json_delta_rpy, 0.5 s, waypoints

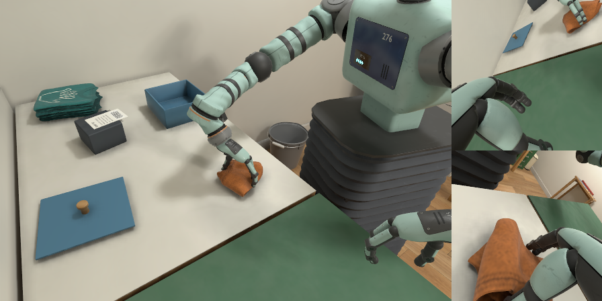R 468 56 819, 0 0 -100, -68 73 0, 81, tips 13 -11 103, 18 88 105, 3 90 105. L 329 431 953, 0 0 -100, -91 42 0, 53, tips 12 -6 105, 18 -72 105, 3 -72 105. Base. Camera 637 601 1335, -19 -77 -60, -97 24 0

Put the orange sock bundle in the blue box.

{"right": {"position": {"x": 0.2, "y": 0.1, "z": -6.7}, "rotation": {"roll": 0.0, "pitch": -0.2, "yaw": 0.0}, "thumb": {"thumb_x": -0.2, "thumb_y": -0.7, "thumb_z": -0.5}, "index": {"index_x": 0.0, "index_y": 1.3, "index_z": -0.5}, "middle": {"middle_x": -0.1, "middle_y": -0.5, "middle_z": 0.0}}, "left": {"position": {"x": 0.0, "y": -0.1, "z": 0.0}, "grip": 0.65, "thumb": {"thumb_x": 0.1, "thumb_y": 0.1, "thumb_z": 0.0}, "index": {"index_x": -0.2, "index_y": 0.3, "index_z": 0.5}, "middle": {"middle_x": -0.1, "middle_y": 0.0, "middle_z": 0.0}}}
